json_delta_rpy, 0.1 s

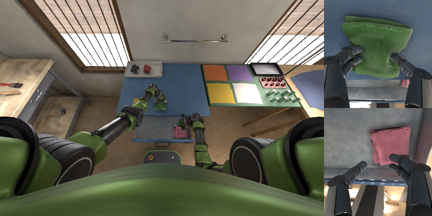R 372 -149 769, 0 14 -99, -1 -99 -14, 46, tips 0 -32 146, 12 31 146, -12 31 146. L 602 14 787, 1 2 -100, -14 -99 -2, 61, tips 0 37 145, 12 -41 146, -12 -40 146. Base. Head 0 63. Camera 96 -1 1705, 45 0 -89, 0 -100 0

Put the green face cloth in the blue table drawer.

{"left": {"position": {"x": 0.4, "y": -0.2, "z": -0.6}, "grip": 0.39, "thumb": {"thumb_x": 0.0, "thumb_y": -1.1, "thumb_z": 0.2}, "index": {"index_x": 0.0, "index_y": 1.4, "index_z": 0.0}, "middle": {"middle_x": 0.0, "middle_y": 1.4, "middle_z": 0.0}}}
